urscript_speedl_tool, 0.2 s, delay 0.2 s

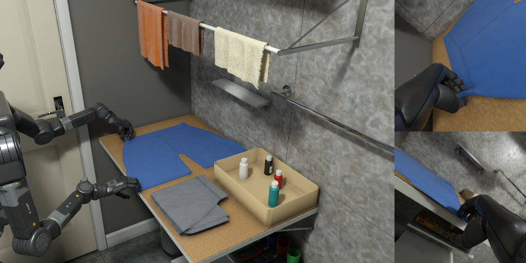R -298 1013 1369, 56 76 33, 66 -65 39, 46, tips 15 16 124, 21 78 125, 4 78 125, -12 78 122, -27 80 109. L -392 990 1816, 5 100 3, -86 6 -51, 13, tips 15 -29 124, 21 -56 126, 4 -58 126, -12 -54 122, -28 -55 110. Base. Camera 1806, 0 46 89, 100 1 0

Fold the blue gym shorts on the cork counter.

speedl(in_tool([0.000, 0.000, 0.000, 0.00, 0.00, 0.00]), a=5) # right
rq_move(142) # right
set_thumb([0.000, 0.000, 0.000]) # right
set_index([0.000, 0.000, 0.000]) # right
set_middle([0.000, 0.000, 0.000]) # right
set_ring([0.000, 0.000, 0.000]) # right
set_little([0.000, 0.000, 0.000]) # right
speedl(in_tool([0.000, 0.000, 0.000, 0.00, 0.00, 0.00]), a=5) # left
rq_move(255) # left
set_thumb([0.001, -0.014, 0.001]) # left
set_index([0.001, 0.014, -0.002]) # left
set_middle([0.000, 0.012, 0.002]) # left
set_ring([0.000, 0.005, 0.000]) # left
set_little([0.000, 0.000, 0.000]) # left
set_base([0.000, 0.000, 0.00])
